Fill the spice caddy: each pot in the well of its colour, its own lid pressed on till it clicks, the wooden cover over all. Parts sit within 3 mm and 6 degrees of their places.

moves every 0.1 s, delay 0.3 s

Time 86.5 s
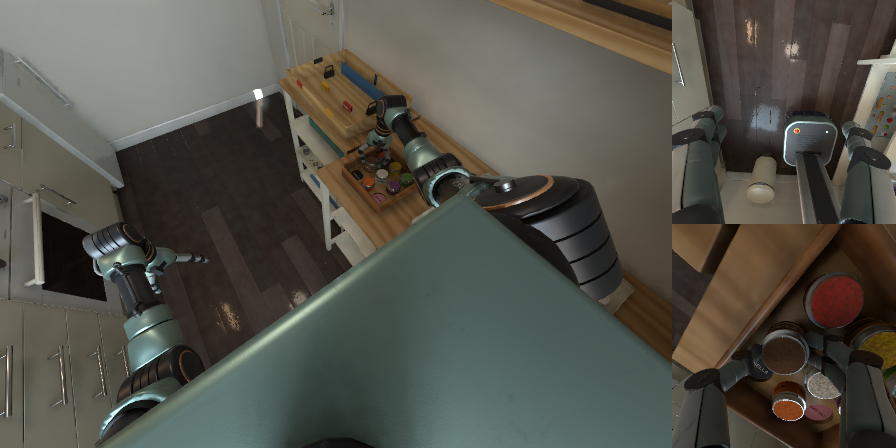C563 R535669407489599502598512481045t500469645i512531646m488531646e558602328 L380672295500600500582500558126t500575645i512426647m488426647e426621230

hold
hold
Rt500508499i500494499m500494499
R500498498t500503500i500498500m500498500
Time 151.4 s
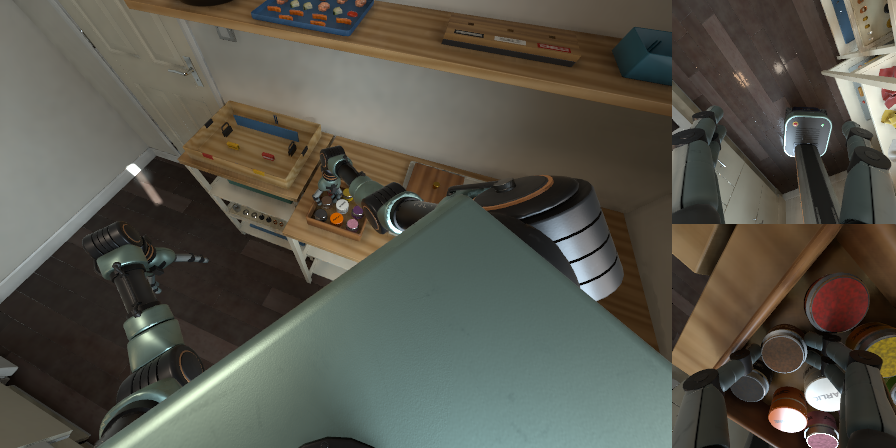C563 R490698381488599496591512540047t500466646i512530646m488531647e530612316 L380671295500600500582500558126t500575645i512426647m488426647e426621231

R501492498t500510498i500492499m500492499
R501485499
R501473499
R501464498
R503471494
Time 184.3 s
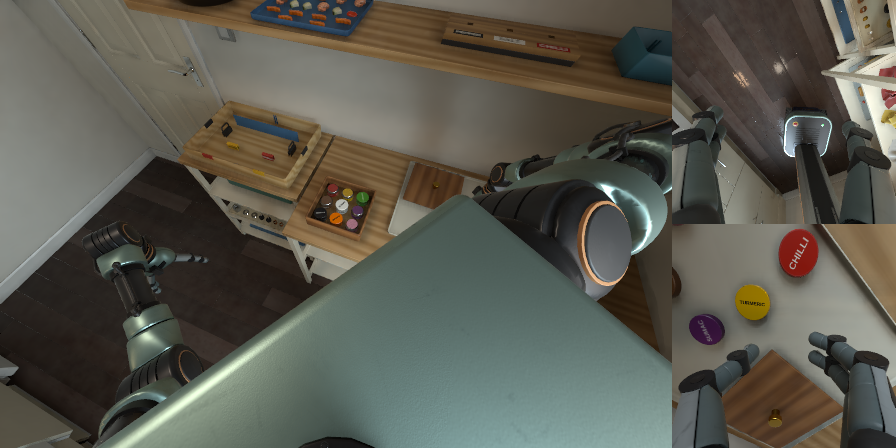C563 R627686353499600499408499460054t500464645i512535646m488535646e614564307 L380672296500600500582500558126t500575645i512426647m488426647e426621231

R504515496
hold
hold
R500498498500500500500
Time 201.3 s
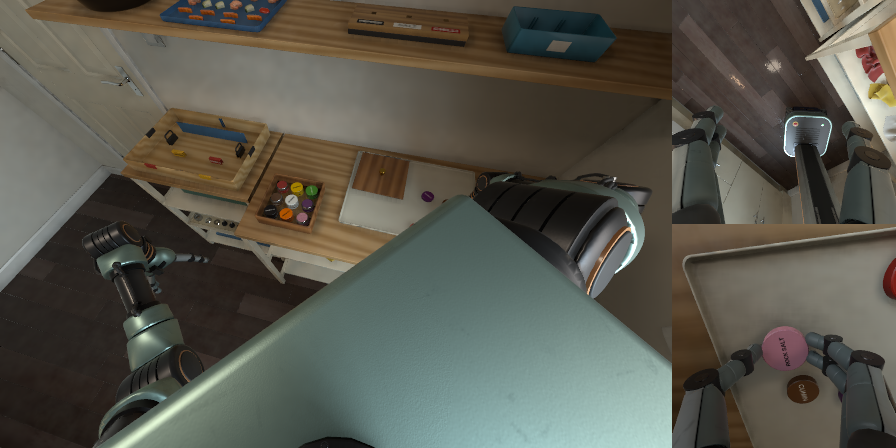C563 R619695356500600501405500531046t500468645i512531646m488532646e612584298 L380671296500600500582500558126t500575645i512426647m488426647e425621231

R446493500499508501500
R447497500499508501500
R447498500500508500500
R446498500501508500500
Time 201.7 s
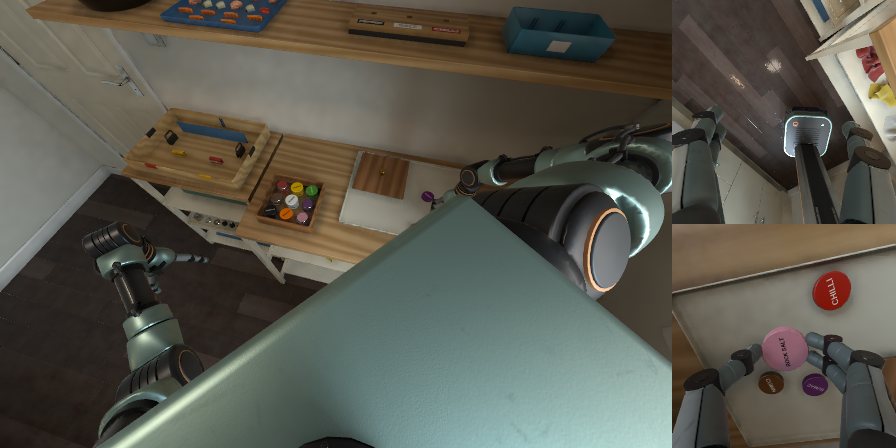C563 R600686357500600500408500539046t500468645i512531646m488532646e614566307 L380672296500600500582500558126t500575645i512426647m488426647e426621231

R446498501501507500500
R445499502500507500500
R444499502500507501500
R447499501500507500500
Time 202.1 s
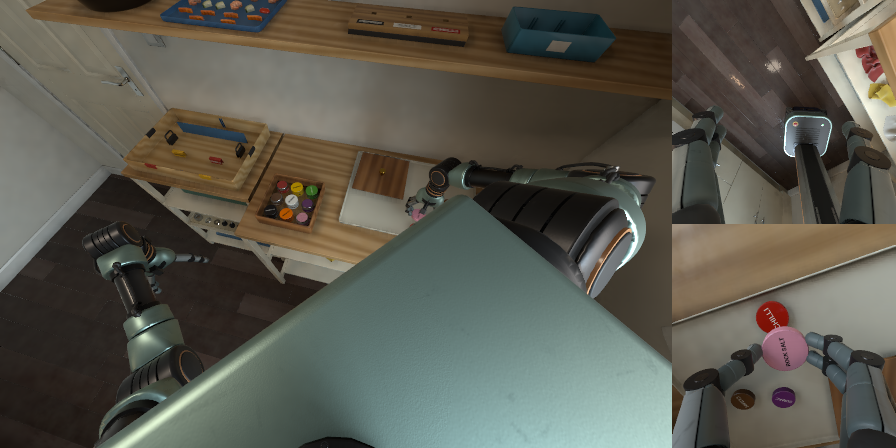C563 R577686358500600500413499549046t500468645i512531646m488532646e612581301 L380671296500600500582500558126t500575645i512426647m488426647e425621231

R445499500501508500500
R445499500501508500500
R446499500500507500500
R445499501500507500500
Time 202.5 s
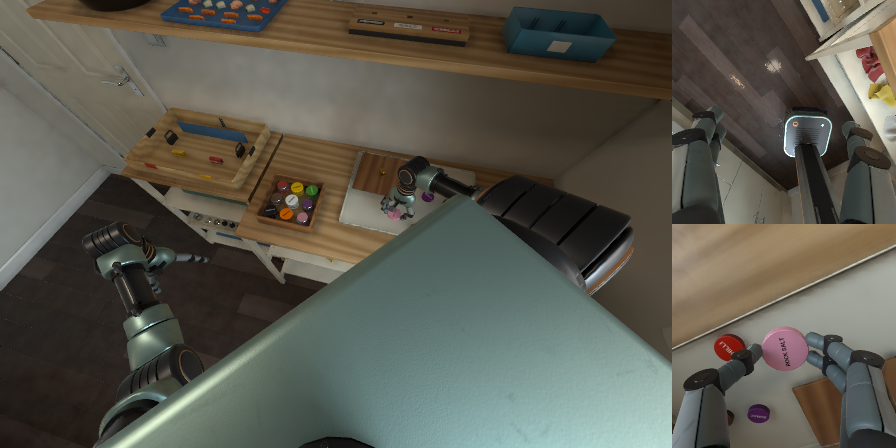C563 R553686359499600500419499559046t500468645i512531646m488532646e600603296 L380671296500600500582500558126t500575645i512426647m488426647e426621231

R446499501500507500500
R446499501500508500500
R445499501501508500500
R445499500501507500500
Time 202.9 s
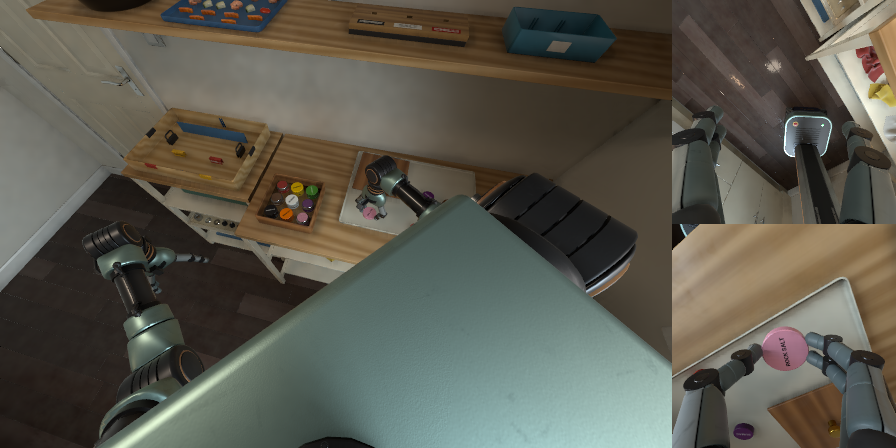C563 R529686360499600500426499567046t500468645i512531646m488532646e577620294 L380671296500600500582500558126t500575645i512426647m488426647e426621231

R447499500500507500500
R447498501500507500500
R446498501501508500500
R446499501501508500500
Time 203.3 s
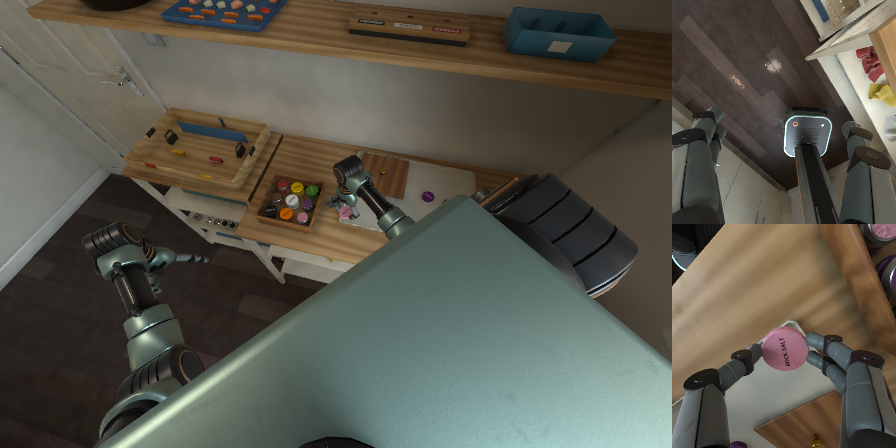C563 R506686360499600501434499575046t500468645i512531646m488532646e553626293 L380671296500600500582500558126t500575645i512426647m488426647e426621231

R447499501500507500500
R452499501500506501500
R463499501501505501500
R479499500501503500500
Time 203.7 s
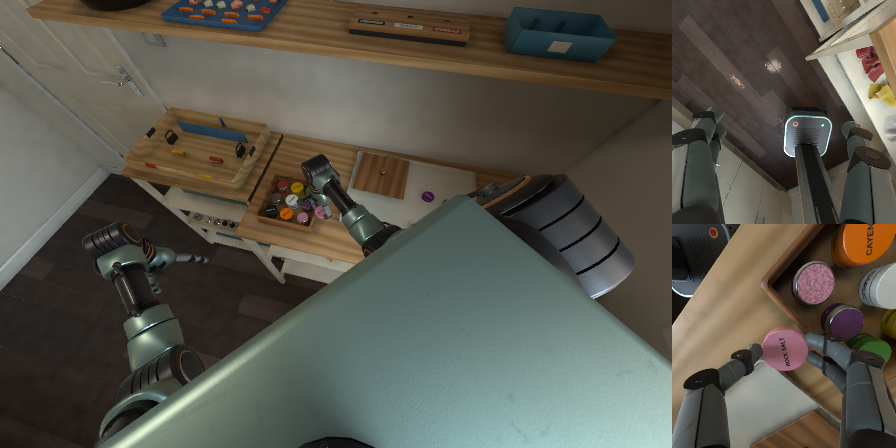C563 R482686361500600501444500583046t500468645i512531646m488532646e531625295 L380671295500600500582500558126t500575645i512426647m488426647e426621231

R492498499
hold
R502499499500500501500
hold
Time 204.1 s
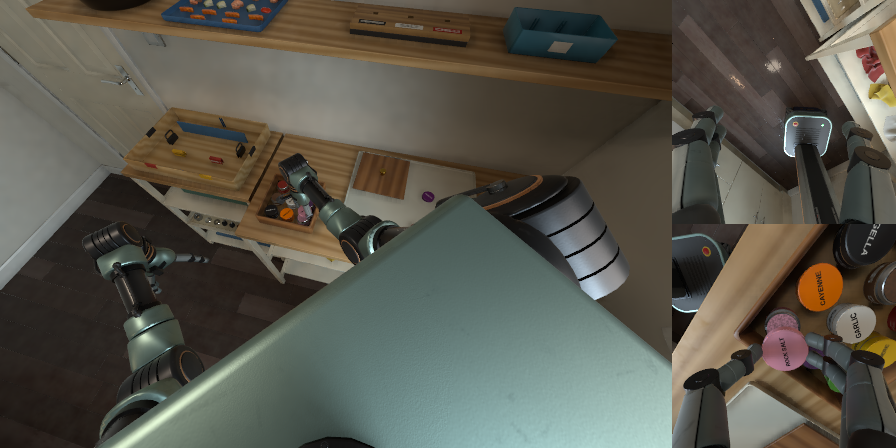C563 R469686362500600501449499586046t500468645i512531646m488532646e518619298 L381672295500600500582500558126t500575645i512426647m488426647e427621231

hold
R498502497t500511498i500493500m500491499
R494507494t500514496i500490498m500488498
R494510494i500490498
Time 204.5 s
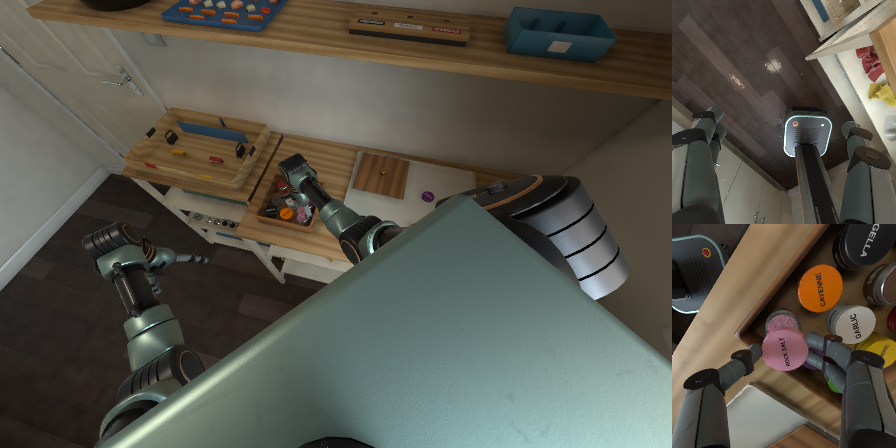C563 R468686362499600501449499586046t500468645i512531646m488532646e517619298 L380671295500600500582500558126t500575645i512426647m488426647e426621231

R497512496t500515496i500489498m500487498
R499511498
R500508498
R501506499
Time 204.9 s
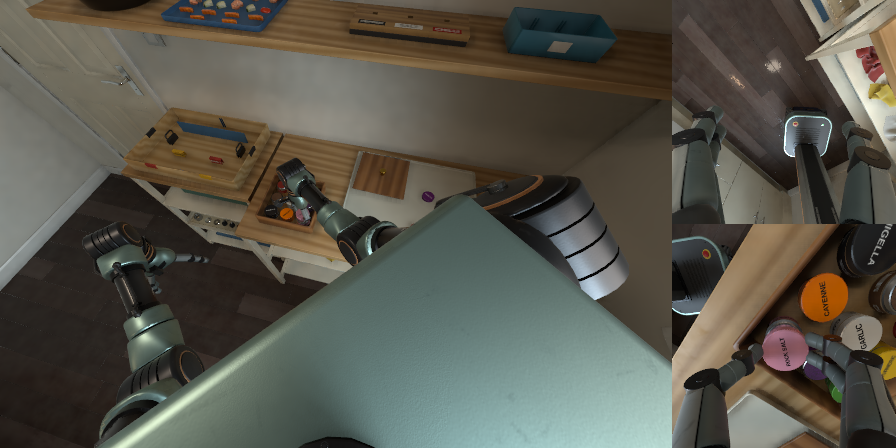C563 R466690360500600501449499586045t500469645i512531646m488532646e516619298 L380671295500600500582500558126t500575645i512426647m488426647e427621231

R501505499
R501505499
R501504499
R501505499
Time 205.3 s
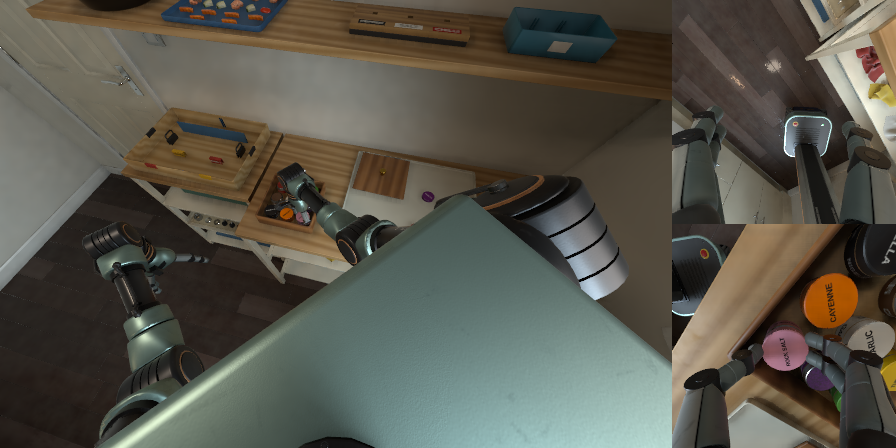C563 R466694360500600501449499586045t500469645i512530646m488532647e515618298 L380671295500600500582500558126t500575645i512426647m488426647e427621231

R501506499
hold
hold
Rt500514497i500490498m500488498
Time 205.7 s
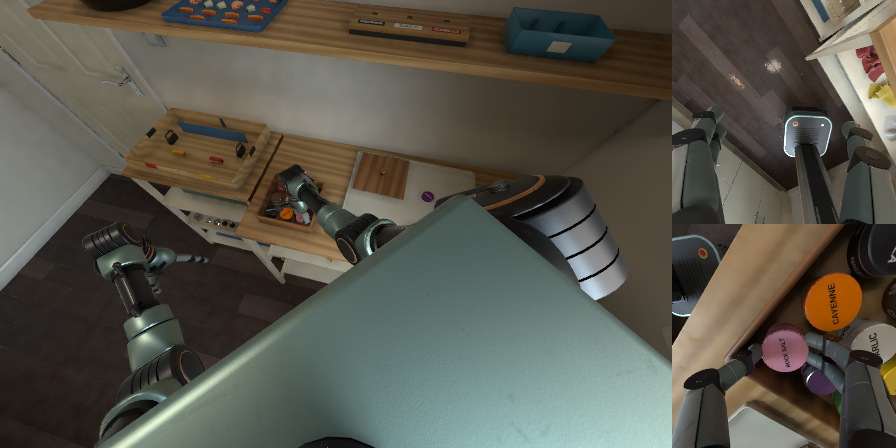C563 R466695360499600501449499586045t500469645i512530646m488532647e515618299 L380671296500600500582500558126t500575645i512426647m488426647e426621231

Rt500507499i500496499m500494499
Rt500499500i500501500m500501500
Rt500499500i500503500m500502500
R502501499t500497500i500504500m500503500
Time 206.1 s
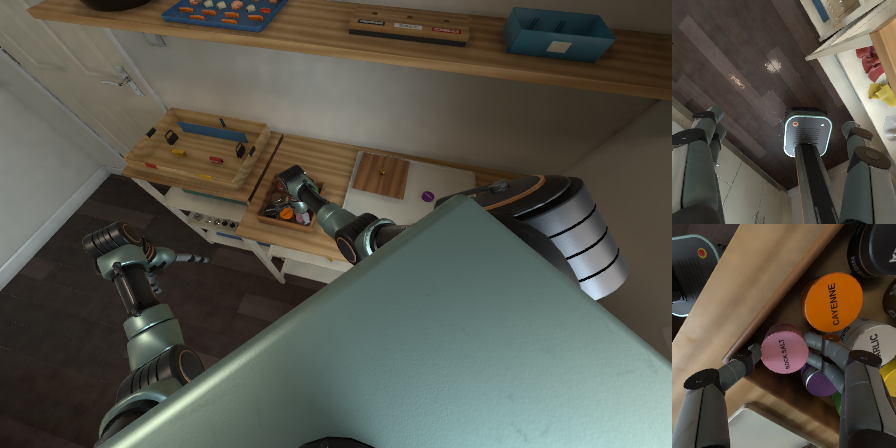C563 R466696360499600501449498586044t500469645i512529646m488531646e515618299 L380672296500600500582500558126t500575645i512426647m488426647e426621231

Rt500497500i500504500m500503500
R501497498
R501489498t500498500
R503481498t500498500
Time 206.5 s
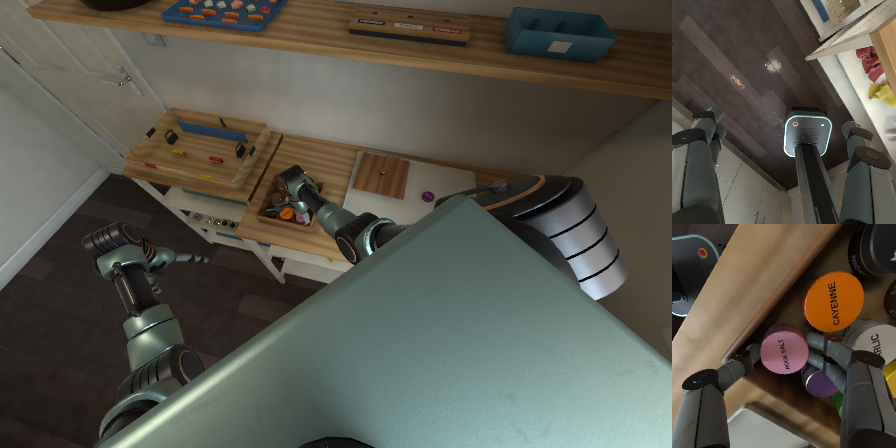C563 R466696360499600501449499586049t500467645i512532646m488534646e515618299 L380672295500600500582500558126t500575645i512426647m488426647e426621231

R514476497
R527477497500499500500i500501500
R542486496500495500500
R552494496499490500500
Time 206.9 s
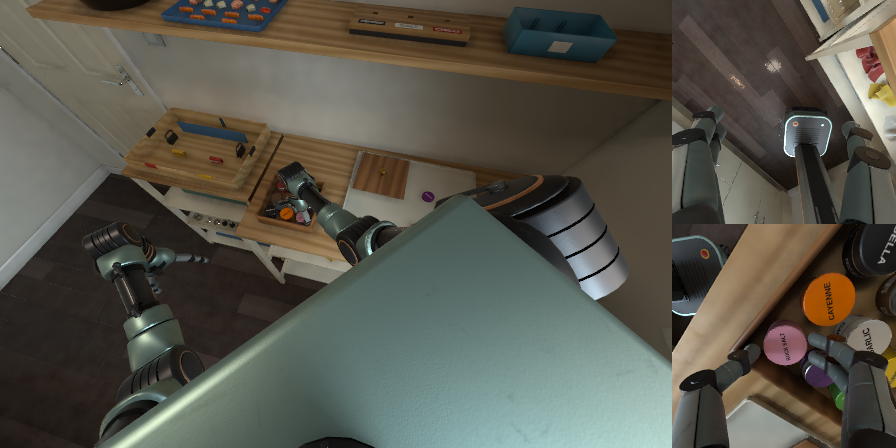C563 R467691360499600501448499586053t500464645i512534646m488535646e516619298 L380671295500600500582500558126t500575645i512426647m488426647e427621231

R556499495499488500500
R556499495500487500500
R556499495500487499500
R556499495499487499500
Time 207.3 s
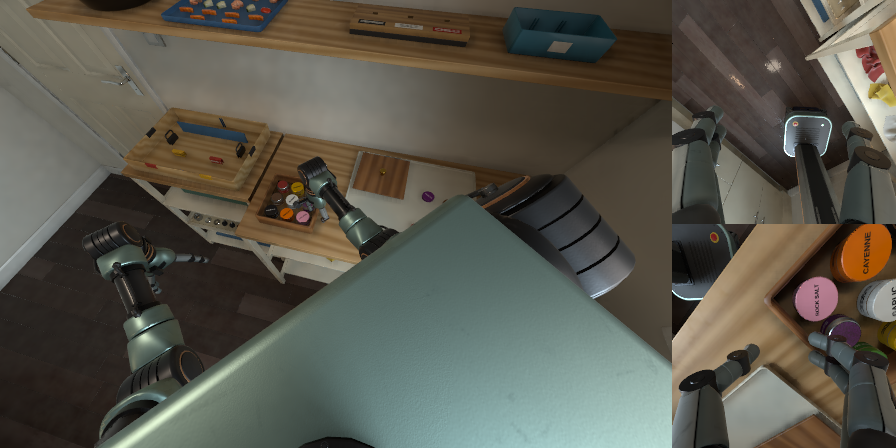C563 R485686358499600501440499580054t500464645i512535646m488535646e529625293 L380671295500600500582500558126t500575645i512426647m488426647e427621231

R554499494499488500500
R555499494500488500500
R556499495500487500500
R554499495500487500500
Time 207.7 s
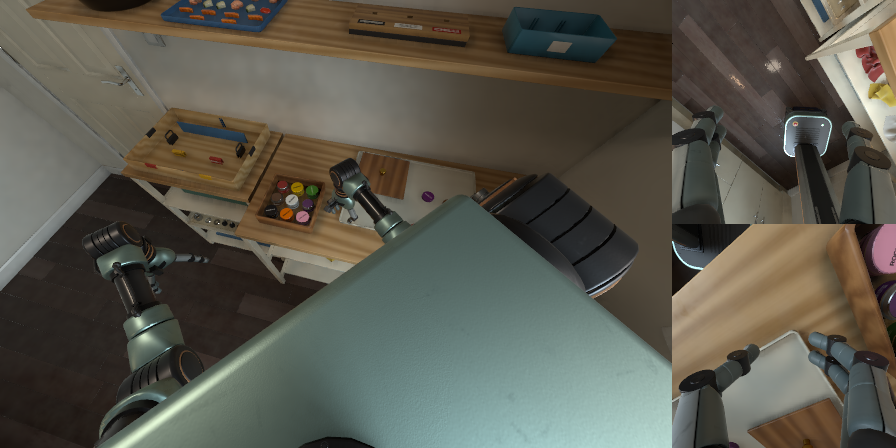C563 R509686356499600500426499567054t500464645i512535646m488535646e551628290 L380671296500600500582500558126t500575645i512426647m488426647e426621231

R554499495500488500500
R555499494499488500500
R555499494499488500500
R555499495500488500500
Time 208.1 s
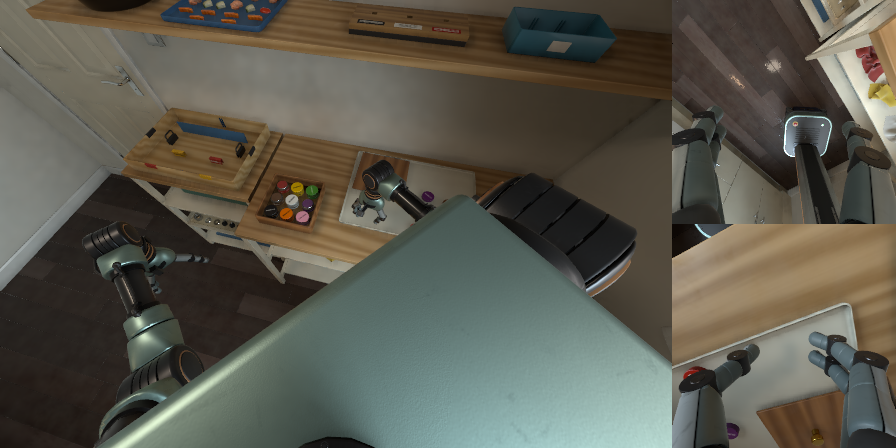C563 R532686354499600500415499552054t500464645i512535646m488535646e577621290 L380671296500600500582500558126t500575645i512426647m488426647e426621231

R555499495500487500500
R555499494500487500500
R553504494500488500500
R549510495500488500500
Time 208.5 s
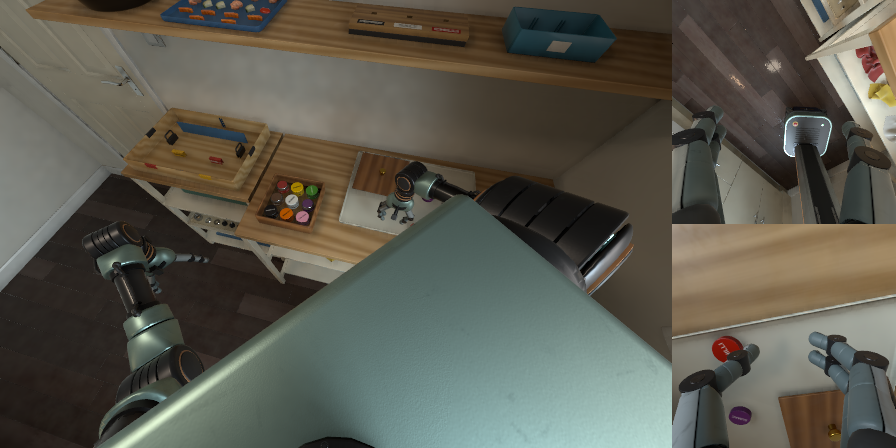C563 R556686352499600500406500535054t500464645i512535646m488535646e601603293 L380671296500600500582500558126t500575645i512426647m488426647e426621231

R533516496500490500500
R518520497500493500500
R507515497500496500500
hold
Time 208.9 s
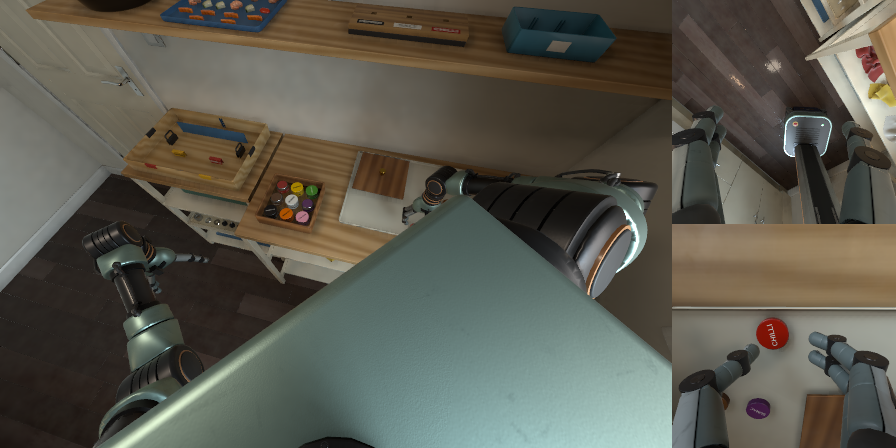C563 R578689351500600499402500517054t500464645i512535646m488535646e613582298 L380671296500600500582500558126t500575645i512426647m488426647e426621231

hold
hold
R499506499t500496500i500504500m500503500
R498513499501500500500
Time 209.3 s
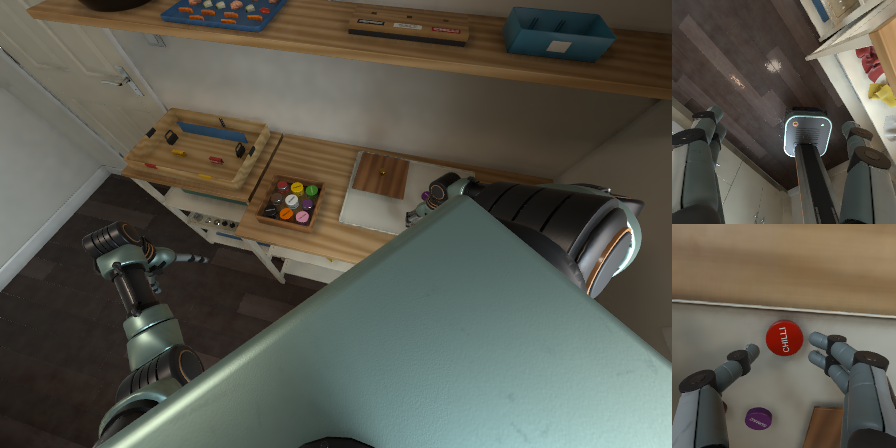C563 R581694350499600499401499512054t500464645i512535646m488535646e611588295 L380671296500600500582500558126t500575645i512426647m488426647e426621231

R498516499m500503500
R499515498
R500510498
R500505499
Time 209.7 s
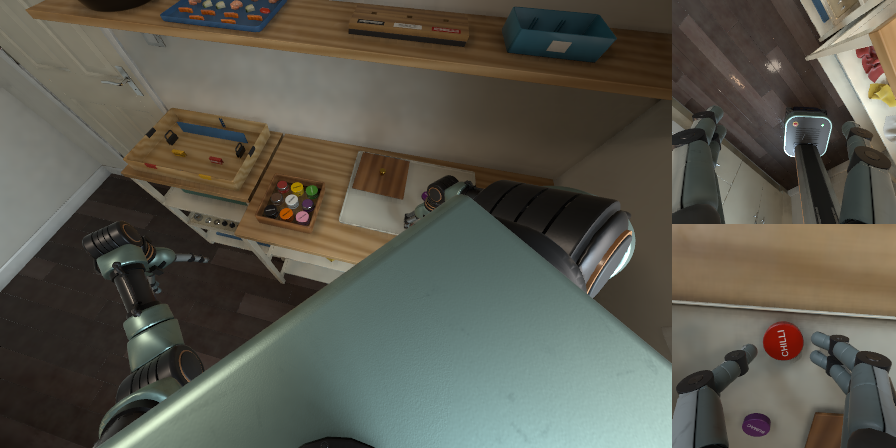C563 R580698350499600500401499512060t500461645i512538646m488537646e610592293 L380671296500600500582500558126t500575645i512426647m488426647e426621231

R500502499
hold
hold
R500500499t500504500i500496500m500496500
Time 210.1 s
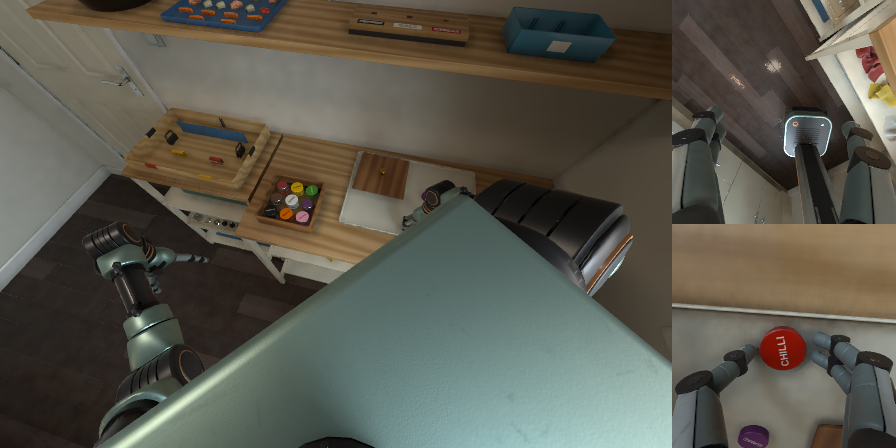C563 R580703350499600500401499512061t500460645i512539646m488538646e606598290 L380671296500600500582500558126t500575645i512426647m488426647e426621231

R500501499t500512500i500488500m500488500
hold
Rt500504500i500498500m500497500
Rt500502500i500499500m500499500
Rt500506499i500497500m500497500
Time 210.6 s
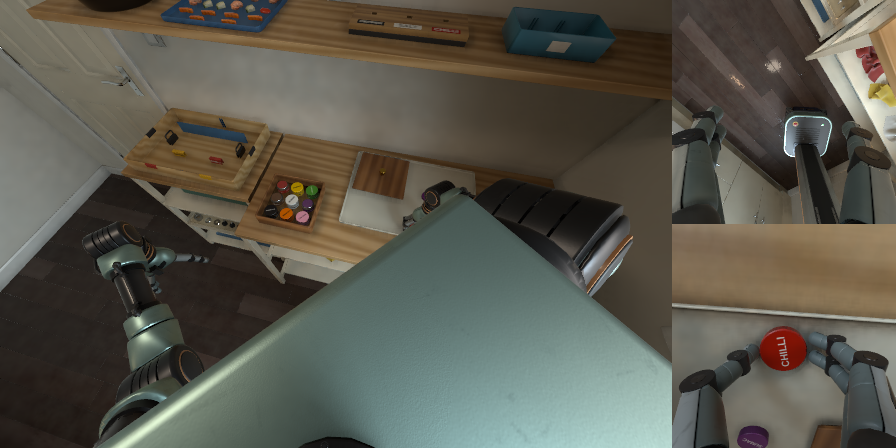C563 R581703351499600500401499512049t500466645i512532646m488533646e606598291 L380671296500600500582500558126t500575645i512426647m488426647e426621231

Rt500505499
R501500499t500507499i500495499m500495499
R501495499
R501487499
R500474500500498500500
R499466500500493500500
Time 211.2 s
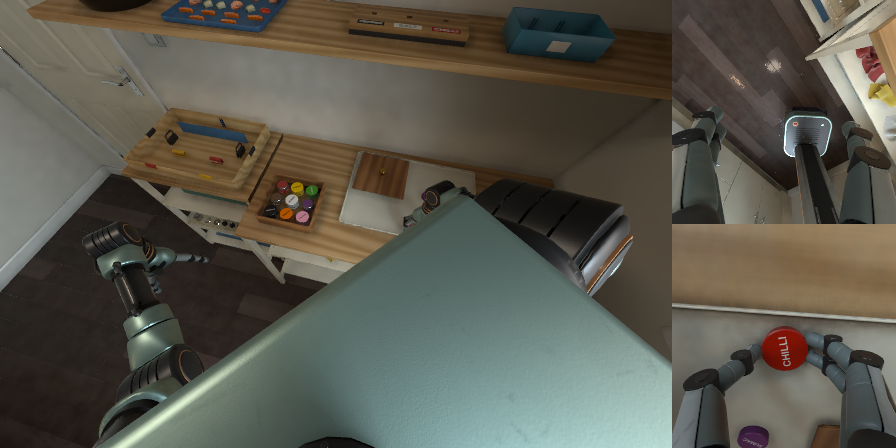C563 R581703351499600500401499512047t500468645i512531646m488532646e606598291 L380671296500600500582500558126t500575645i512426647m488426647e426621231

R498467501500483500500
R497474504500474500500
R495482509500470500500
R494489513500470500500
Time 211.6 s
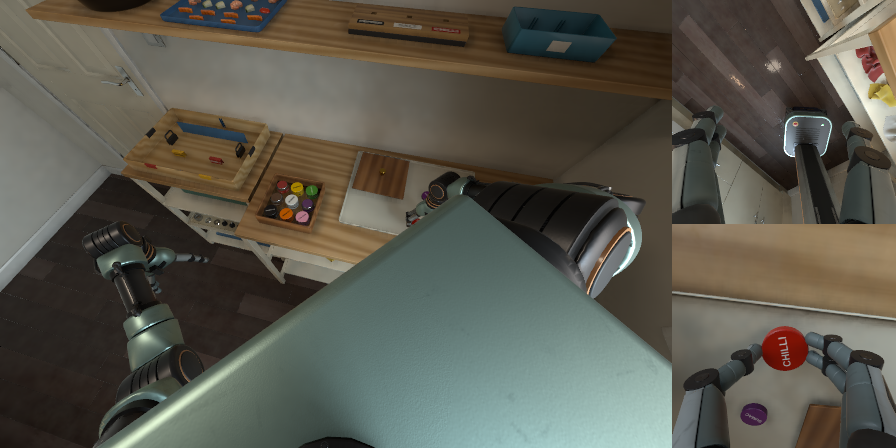C563 R580692351499600500400499505046t500468645i512531646m488532646e611587295 L380671296500600500582500558126t500575645i512426647m488426647e426621231

R494494513500475500500
R496498510500481500500
R497498505500489500500
R499499501
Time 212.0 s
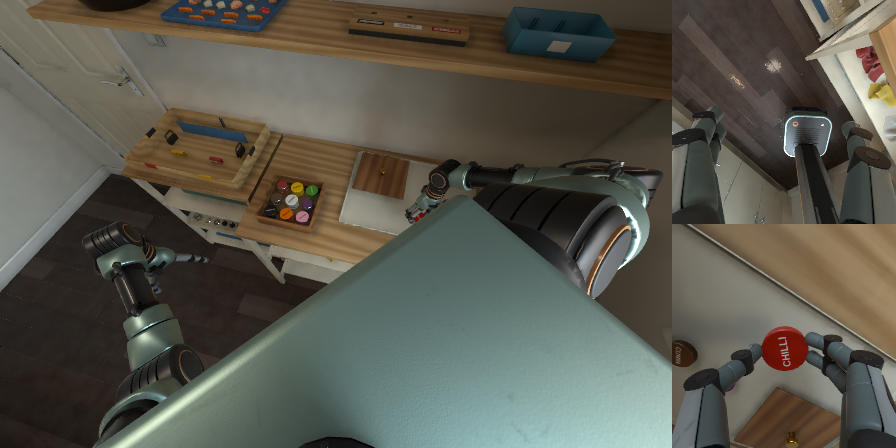C563 R579686356500600500407500462046t500468645i512531646m488532646e613579301 L380671296500600500582500558126t500575645i512426647m488426647e426621231

hold
hold
hold
B501499506
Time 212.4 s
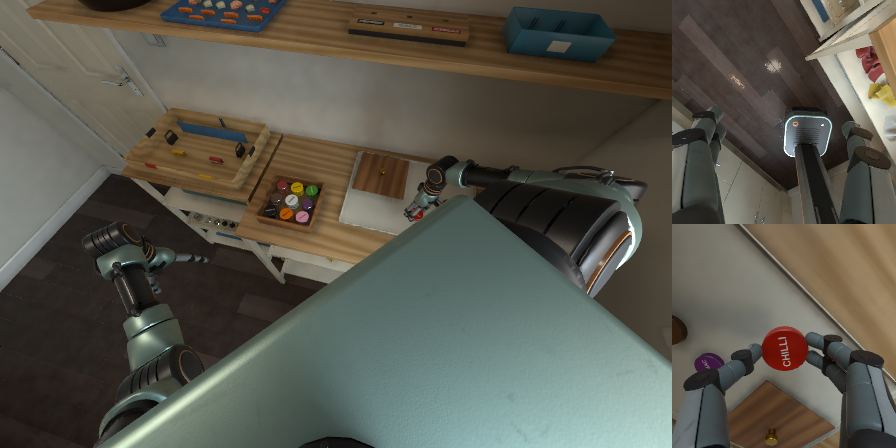C563 R578686358500600500413499450046t500468645i512531646m488532646e611583301 L380671296500600500582500558126t500575645i512426647m488426647e426621231

R500498498 B502498517
B504497529
B507496540
B509496549
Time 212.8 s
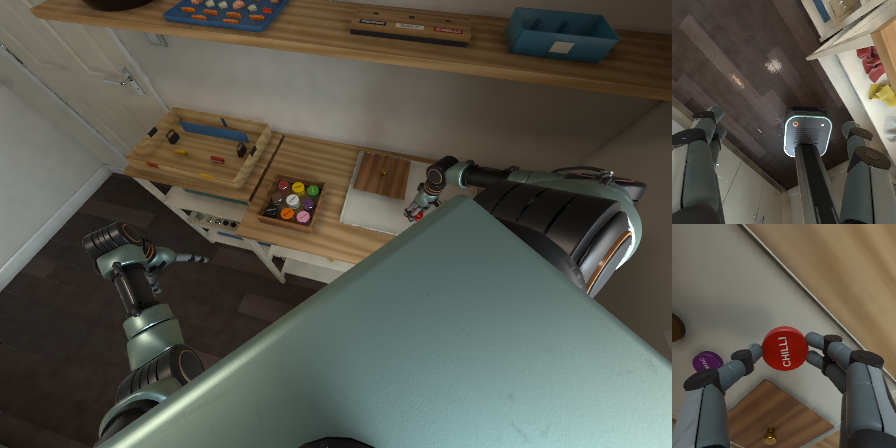C563 R577686358500600500413499450046t500468645i512531646m488532646e611583300 L380671296500600500582500558126t500575645i512426647m488426647e426621231

B510495558
B510494566
B511494573
B512494576
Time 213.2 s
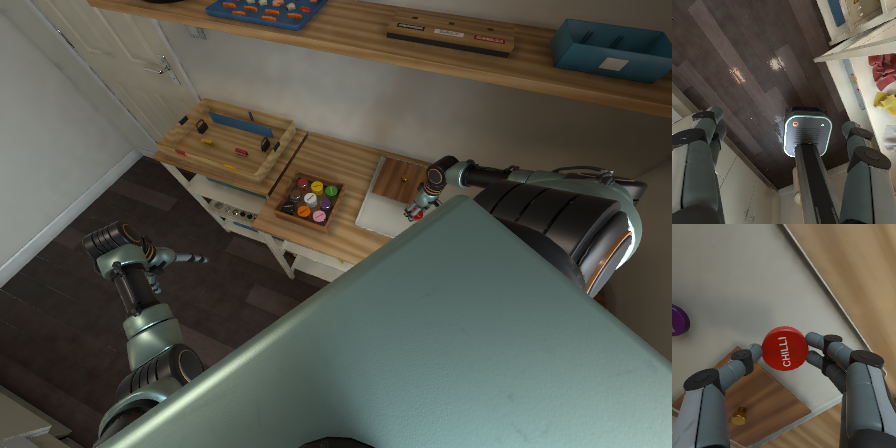C563 R577686358499600500413499450046t500468645i512531646m488532646e612583298 L380671296500600500582500558126t500575645i512426647m488426647e425621232

B513493577
B513493578
B513493577
B512494571
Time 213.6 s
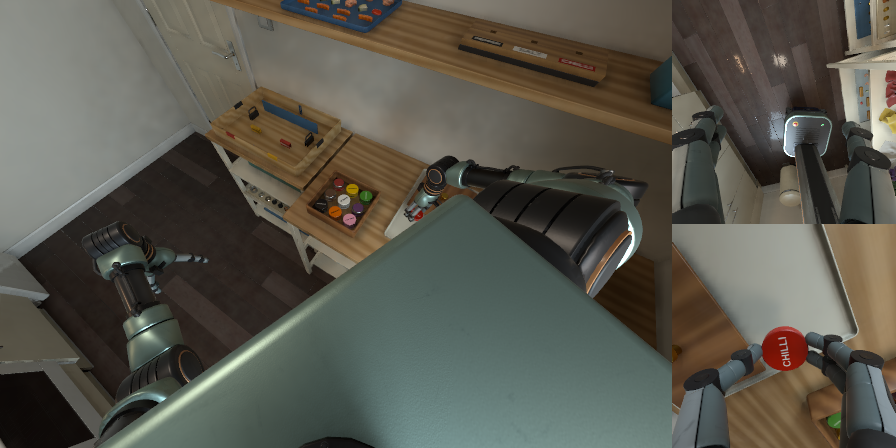C563 R577686358500600500413499450046t500468645i512531646m488532646e613583297 L380671296500600500582500558126t500575645i512426647m488426647e426621232

B511494566
B509495557
B508496550
B506497538
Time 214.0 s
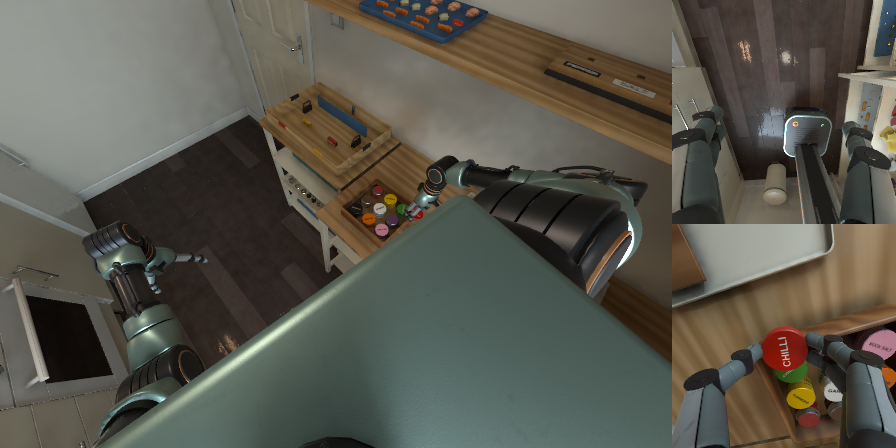C563 R577686358500600499413499450046t500468645i512531646m488532646e613583297 L380672295500600500582500558126t500575645i512426647m488426647e426621231

B504497527
B502498515
hold
hold
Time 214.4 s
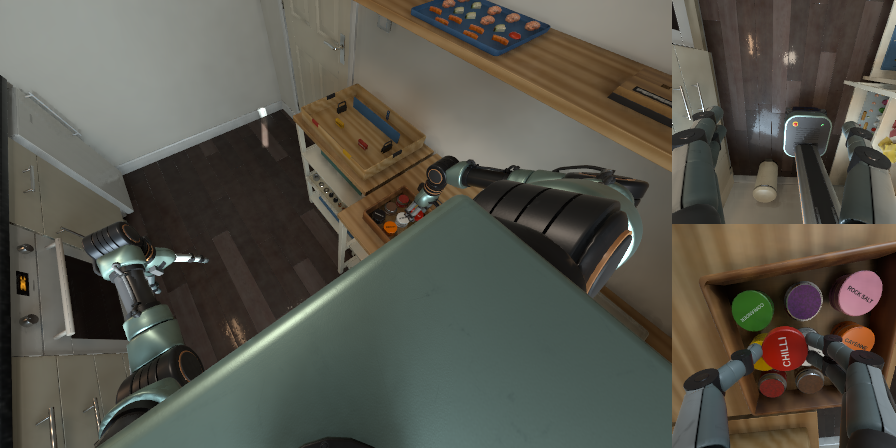C563 R578686358500600500413500450046t500468645i512531646m488532646e612583299 L380672295500600500582500558126t500575645i512426647m488426647e426621231

hold
hold
hold
hold
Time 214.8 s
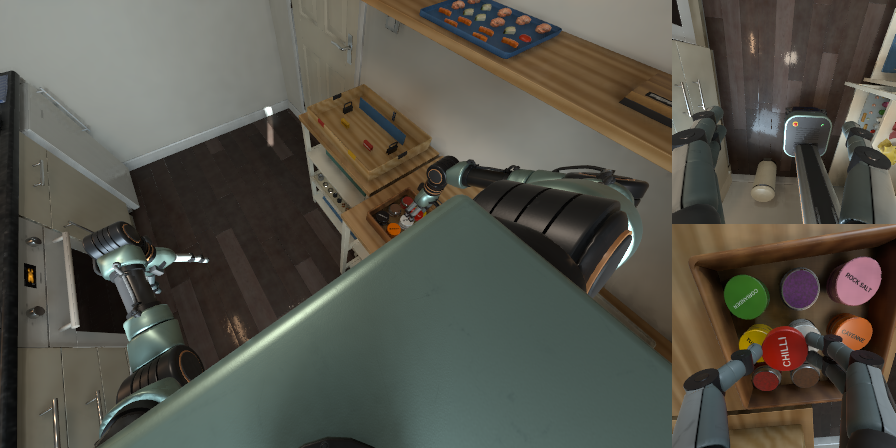C563 R578686358500600500413499450046t500468645i512531646m488532646e611583301 L380671295500600500582500558126t500575645i512426647m488426647e426621231

hold
hold
R498498506500492500500
R496497514500483500500
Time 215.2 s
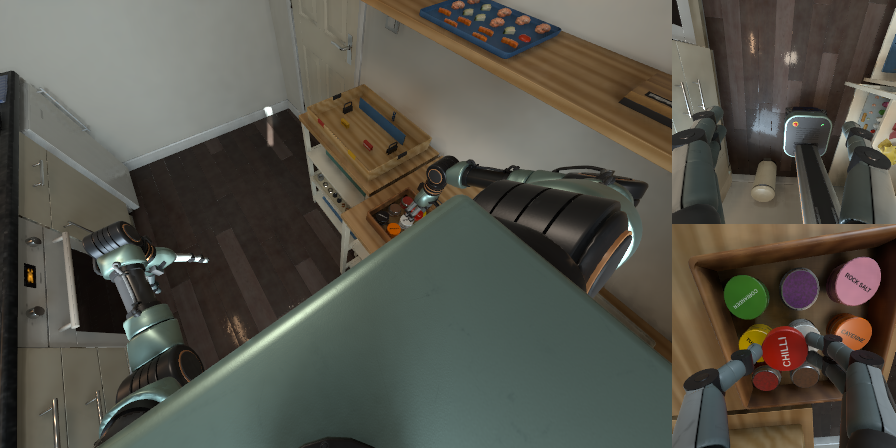C563 R578686358500600500413500450046t500468645i512531646m488532646e611583301 L380671296500600500582500558126t500575645i512426647m488426647e426621231

R493498523500474500500
R492498530500467500500
R490499533500464500500
R491500533501464500500
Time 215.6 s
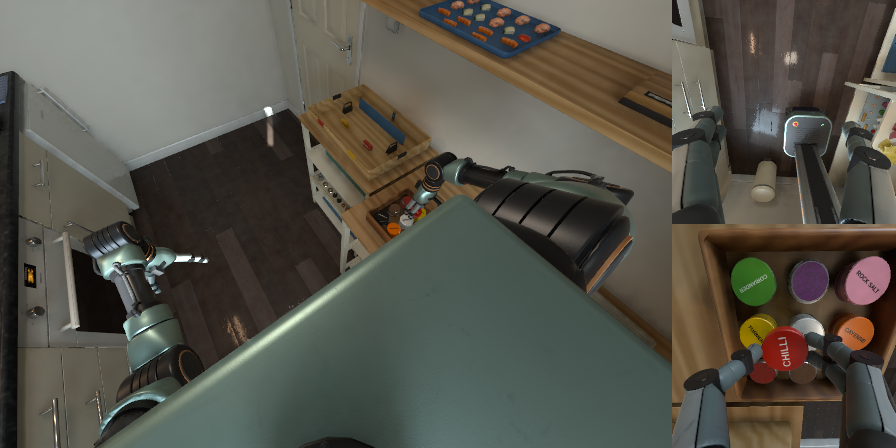C563 R576685363500600499423499436046t500468645i512531646m488532646e609587301 L380671296500600500582500558126t500575645i512426647m488426647e426621231

R493501526501470500500
R495501518501477499500
R497500508501487499500
hold
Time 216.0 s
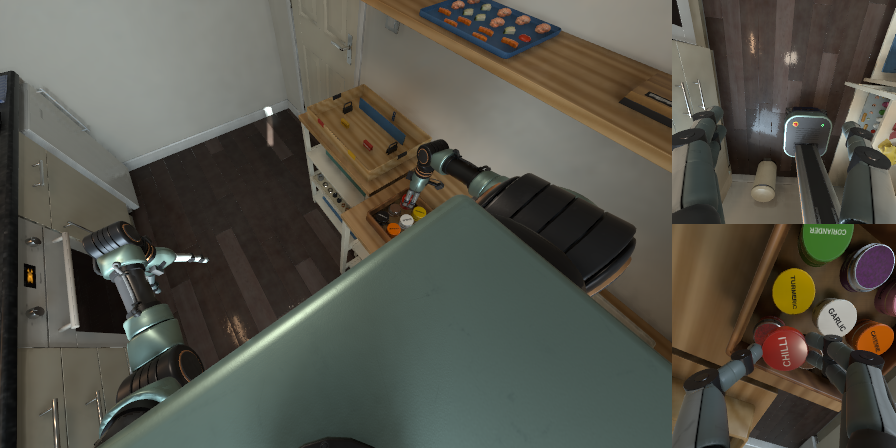C563 R573686377499600499464499407046t500468645i512531646m488532646e597599305 L380671296500600500582500558126t500575645i512426647m488426647e426621231

hold
hold
hold
R506503499t500511498i500492499m500492499
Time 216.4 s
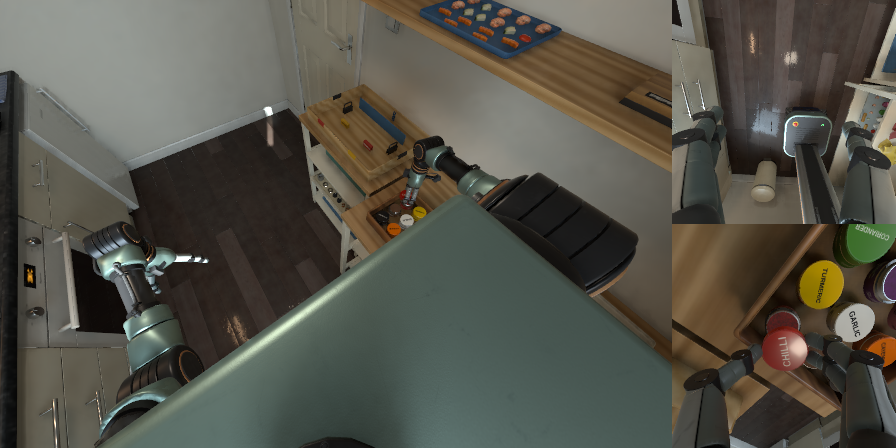C563 R572686381500600499480499402046t500468645i512531646m488532646e592603308 L380671295500600500582500558126t500575645i512426647m488426647e426621231

R512508498t500515496i500489498m500489498
R510511497
R505511497t500515496i500489498m500488498
R501509498
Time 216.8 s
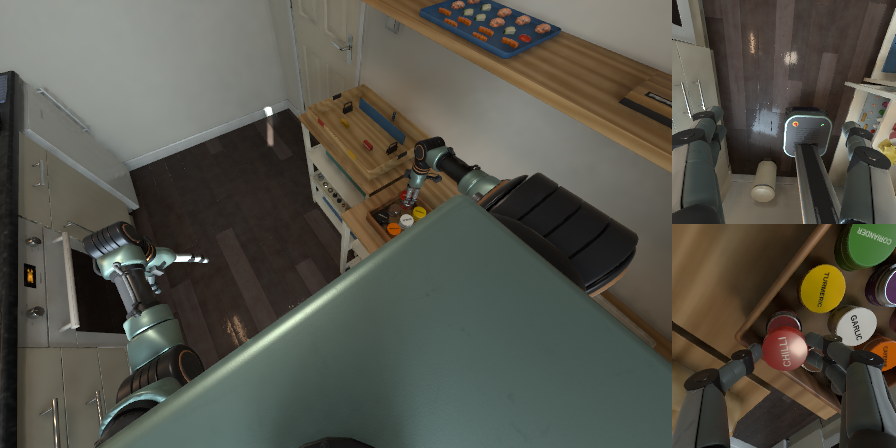C563 R574688381500600499480499402046t500468645i512531646m488532646e592603308 L380671296500600500582500558126t500575645i512426647m488426647e426621231

R500507499
R500506499
R499505499
R500505498
